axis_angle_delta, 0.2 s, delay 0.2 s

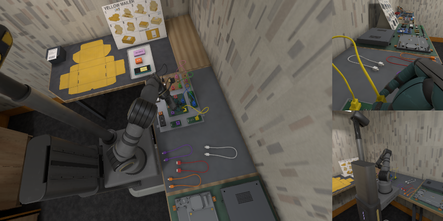R 386 206 127, 66 -13 -74, -16 -99 3, 4, tips 14 27 104, 13 49 105, 6 38 53. Base. Camera 312 -133 903, -2 41 -91, 97 -22 -12

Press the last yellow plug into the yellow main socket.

position: 1.4 2.6 -4.7; rotation: -0.04 -0.99 -0.12 16.5; gripper: 0.0; thumb: 0.1 1.1 -0.4; index: 0.1 -1.0 -0.3; middle: 0.0 0.0 0.0
